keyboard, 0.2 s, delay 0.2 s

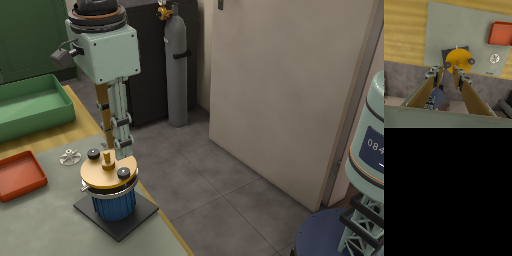R -150 428 572, 1 100 0, -55 0 83, 33. Camera 671, 0 57 82, 100 0 0

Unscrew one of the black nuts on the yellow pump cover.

> f1
